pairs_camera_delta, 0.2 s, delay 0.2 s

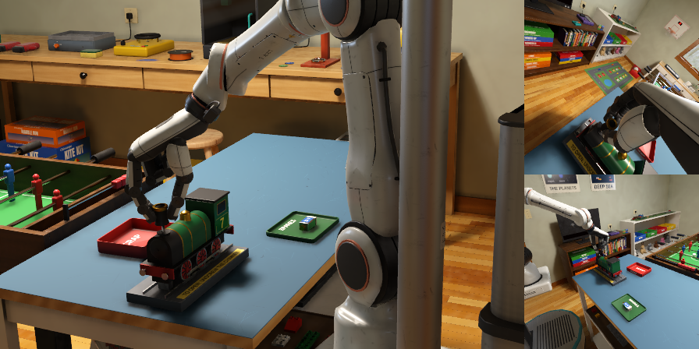R -184 66 1561, 3 95 30, -99 0 11, 14, tips 21 50 176, 34 86 178, 8 83 177, -14 60 79, -31 60 72. Base. Camera 1482, -3 -95 -30

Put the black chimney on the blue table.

position x=-13 y=-20 z=+4 rotation rx=+0.1 ry=+2.4 rz=+0.7 grip=-14 thumb thumb_x=+2 thumb_y=+17 thumb_z=-6 index index_x=-1 index_y=-9 index_z=-2 middle middle_x=+0 middle_y=-7 middle_z=-3 ring ring_x=+0 ring_y=+0 ring_z=+0 little little_x=+1 little_y=+0 little_z=+0 | base forward=+0 left=+0 turn_left=+0.0
